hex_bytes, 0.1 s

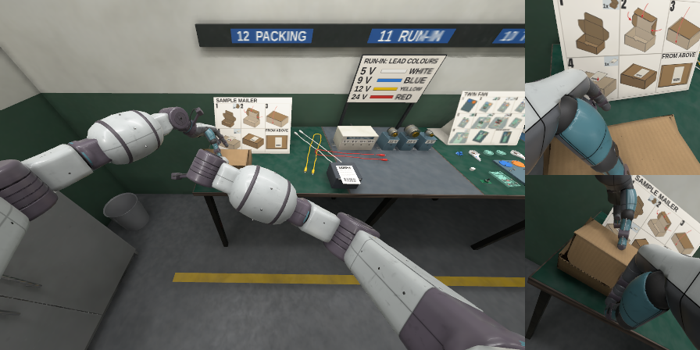R -165 534 474, 0 100 9, 3 -9 100, 0, tips 21 49 152, 26 66 155, 9 55 86. L -190 518 681, 57 79 -21, -1 -25 -97, 85, tips 18 20 149, 22 -115 155, 8 -54 93. Base. Head 0 46. Camera 648, 0 72 70, 100 0 0

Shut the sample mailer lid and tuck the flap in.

800800800800800800FFF80080080080080080080080080080080080080080080086C8237E5806800800800800800800800800800800800
